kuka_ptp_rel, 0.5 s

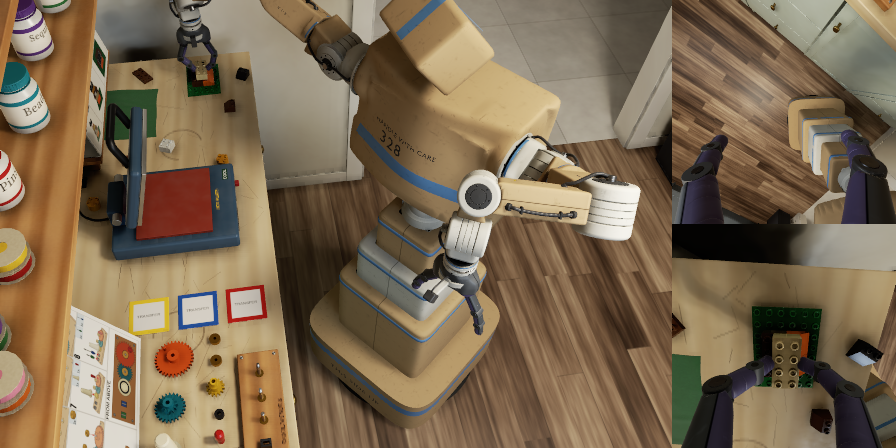R joints 7 112 -61 60 -49 45 -78, 95 -772 52, -1 0 -100, -78 62 1, 24, tips 0 -19 145, 0 22 146. L joints 143 36 -116 110 -84 40 -113, 351 279 227, 0 0 -100, 0 -100 0, 126, tips 0 75 146, 0 -74 147. Torso joints 435. Base. Camera 987 544 1356, -45 -39 -80, -67 74 1

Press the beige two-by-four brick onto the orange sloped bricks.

R: PTP_REL {A1 1.50, A2 0.32, A3 -1.04, A4 1.08, A5 -0.04, A6 -0.70, A7 0.14}
R: GRIP(9.9)
